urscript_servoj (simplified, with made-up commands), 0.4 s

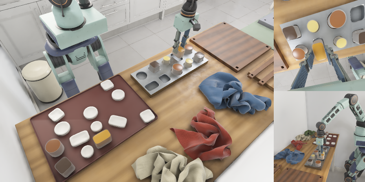R joints -52 42 -11 90 10 49 40, 418 389 85, 0 0 -100, -3 -100 0, 37. Torso joints 400. Base. Camera 868 -256 669, -48 40 -78, 62 79 2
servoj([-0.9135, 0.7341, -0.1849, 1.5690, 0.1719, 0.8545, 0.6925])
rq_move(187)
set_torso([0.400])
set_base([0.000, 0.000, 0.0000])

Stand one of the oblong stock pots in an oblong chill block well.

servoj([-0.9117, 0.7472, -0.1822, 1.5716, 0.1735, 0.8391, 0.6906])
rq_move(255)
